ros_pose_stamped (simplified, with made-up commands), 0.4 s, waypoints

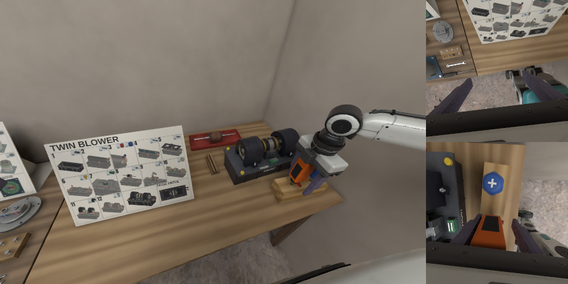R 352 -392 117, 0 0 -100, -100 6 0, 77. L 330 320 387, 0 0 -100, 0 -100 0, 128. Base. Camera 151 -21 562, 72 -19 -67, -25 -97 0
right_pose: {position: {x: 0.3518, y: -0.3921, z: 0.1171}, orientation: {x: -0.687, y: 0.726, z: -0.002, w: 0.000}}
right_gripper: {position: 0.0766}
left_pose: {position: {x: 0.3300, y: 0.3204, z: 0.3874}, orientation: {x: 1.000, y: 0.001, z: 0.000, w: 0.000}}
left_gripper: {position: 0.1280}
base: {forward: 0.0000, left: 0.0000, turn_left: 0.000}

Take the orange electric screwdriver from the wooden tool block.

right_pose: {position: {x: 0.3585, y: -0.3925, z: 0.1257}, orientation: {x: -0.687, y: 0.726, z: -0.003, w: 0.001}}
right_gripper: {position: 0.0656}
left_pose: {position: {x: 0.3298, y: 0.3204, z: 0.3875}, orientation: {x: 1.000, y: 0.001, z: 0.000, w: 0.000}}
base: {forward: -0.0002, left: 0.0000, turn_left: 0.000}
